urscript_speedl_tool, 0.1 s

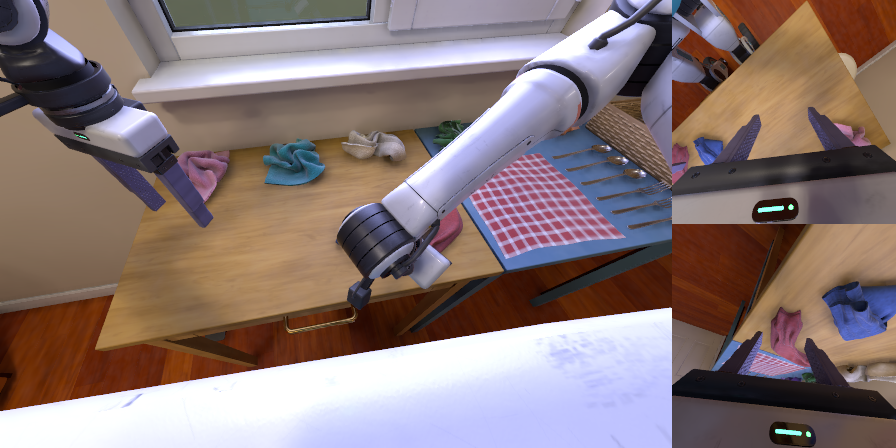R 167 404 228, 50 77 41, -64 0 77, 79. L -258 299 238, 0 100 0, -94 0 34, 88. Base. Head -8 55. Camera 1276, 0 82 57, 100 0 0

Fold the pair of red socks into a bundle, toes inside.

speedl(in_tool([0.019, 0.002, 0.018, 0.00, 0.00, 0.00]), a=5) # right
rq_move(98) # right
speedl(in_tool([0.000, 0.000, 0.000, 0.00, 0.00, 0.00]), a=5) # left
rq_move(79) # left
set_base([0.000, 0.000, 0.00])
set_head([0.00, 0.00])
